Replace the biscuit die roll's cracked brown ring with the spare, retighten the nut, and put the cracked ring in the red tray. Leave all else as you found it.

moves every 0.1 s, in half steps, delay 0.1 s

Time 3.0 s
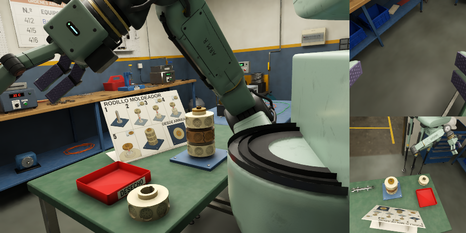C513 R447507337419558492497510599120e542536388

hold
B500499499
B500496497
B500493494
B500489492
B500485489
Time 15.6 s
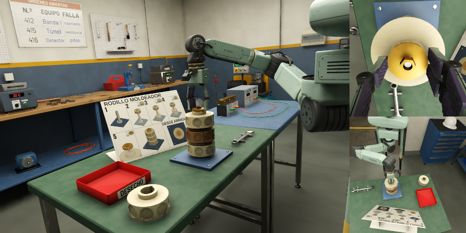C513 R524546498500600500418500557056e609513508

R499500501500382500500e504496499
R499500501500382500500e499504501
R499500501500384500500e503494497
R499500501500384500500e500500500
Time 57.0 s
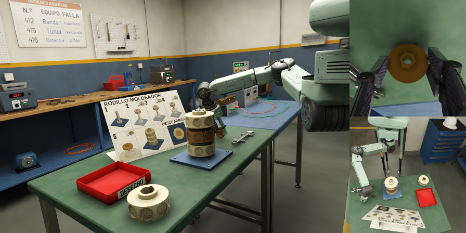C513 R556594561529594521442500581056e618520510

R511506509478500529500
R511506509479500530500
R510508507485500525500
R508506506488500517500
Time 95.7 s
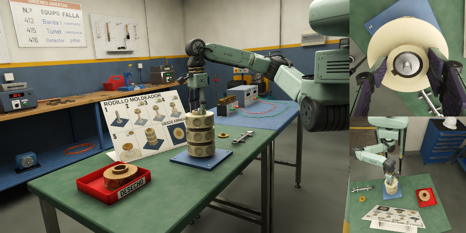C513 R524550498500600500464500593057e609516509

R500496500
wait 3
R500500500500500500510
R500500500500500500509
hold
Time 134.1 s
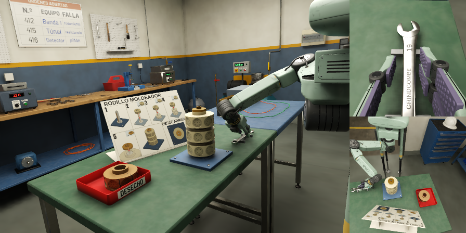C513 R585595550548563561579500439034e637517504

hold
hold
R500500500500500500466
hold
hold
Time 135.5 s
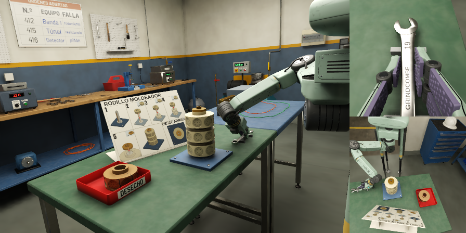C513 R585596550548563561579500439020e636518505

R500446500500480500500
R499456499500468500500e549476471
R496462498500462500500e571506470
R494464497500460500500e579526471
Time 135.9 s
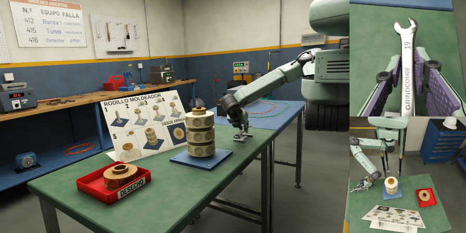C513 R584588550539563567587500450020e643512500

R493466495500460500500e578528466
R495466494501462501500e574526462
R495464491501460501500e570514455
R493464490500460500500
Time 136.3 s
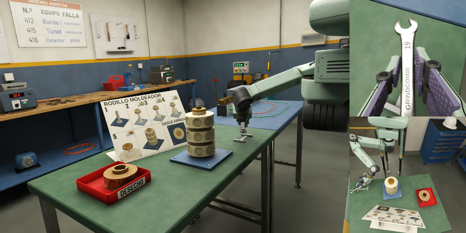C513 R583581549519563575597500476020e658517493

R491466487501460499500
R489468485500460500500
R489470483501460501500
R489470483500460500500
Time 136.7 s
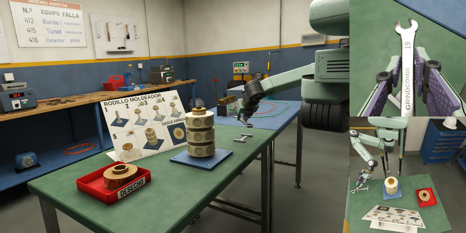C513 R581574546497563578600500504020e670516483

R487470480500460500500
R488470481499462501500
R489472480500460503500e536494442
R489472480500460500500
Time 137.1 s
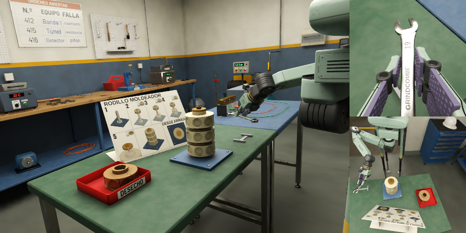C513 R579567543476563573595500532020e679516471

R488472478500460500500
R487472480500460500500
R487472480500460500500
R487470480500460500500
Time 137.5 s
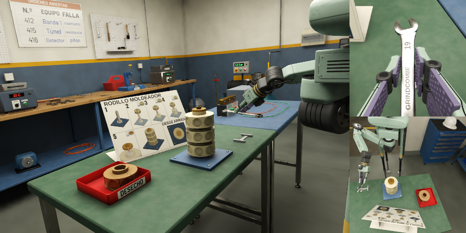C513 R576562538456563564582500557020e685514461

R487472480499460501500
R485472481500460503500
R482474481501460501500
R481474479500460500500
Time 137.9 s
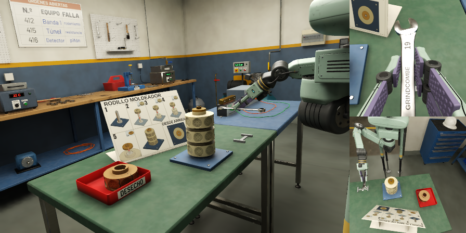C513 R573556534439563549563500578020e688517457

R478476479499458499500
R477476481500460500500
R477478481500460500500
R475478482500460500500
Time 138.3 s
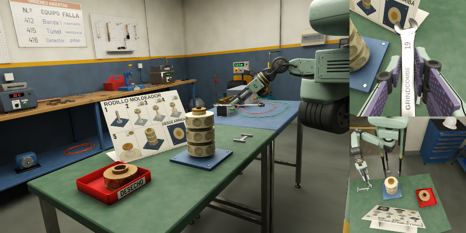C513 R569551530428563529538500592020e688529463

R474480483500460500500
R471482486500460500500
R469484487500460500500
R469486487500460500500
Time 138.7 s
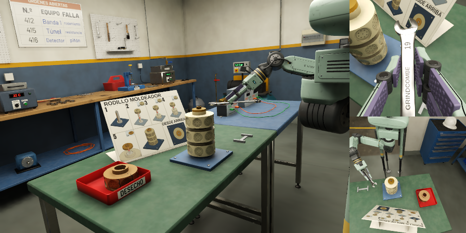C513 R564547527423563508511500599020e683536474

R468488489500460500500
R466490490500462500500
R465492492500460500500
R466494493500462500500
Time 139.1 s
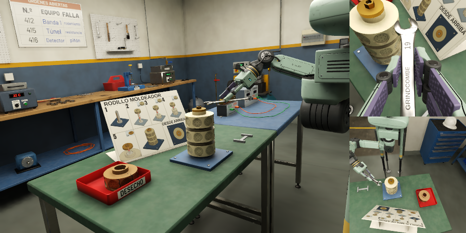C513 R557544524424563486482500598020e673540486

R465494494500462500500
R465496494500462500500
R465498497501460501500
R465500497500460500500
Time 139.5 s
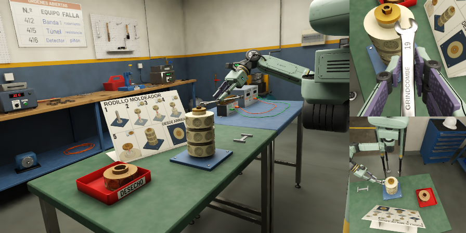C513 R550543523431563465455500589020e660541497

R466502499500462500500e429486538
R469502499500464500500e432478533
R473502500500470500500
R480500499500478500500
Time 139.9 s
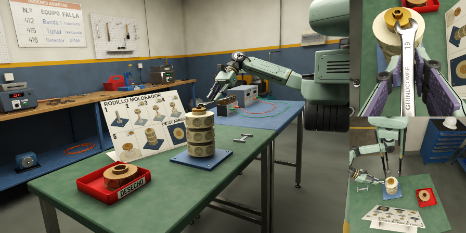C513 R543544523443563447432500574020e646539505

R489502500500488500500
hold
hold
hold
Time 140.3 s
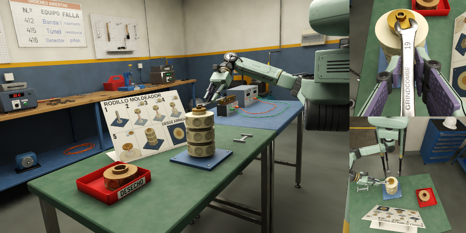C513 R541544523449563441425500566020e639538508

hold
hold
R501500501
hold
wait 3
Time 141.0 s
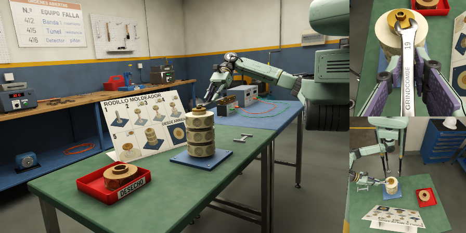C513 R541544523449563442425500566020e639538508

R499500496
R498502491
R498502489
R499500487
R498498489500498500500
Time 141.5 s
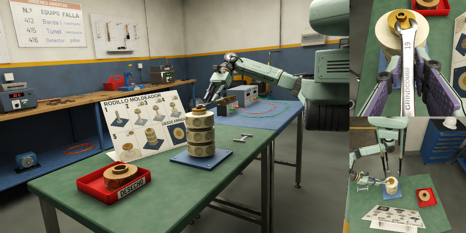C513 R540544521448563442425500566020e640539508

R495498491
R492500497
R490500501500494500500
R487500504500490500500
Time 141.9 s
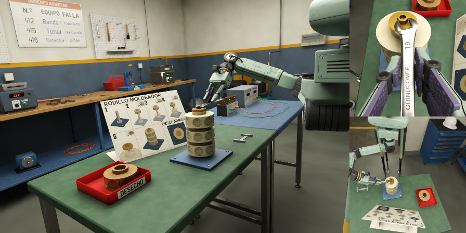C513 R540544520449563441425500566020e640539508

R487498504501488501500
R487500504501488501500
R487500501501488501500
R486500499499488501500
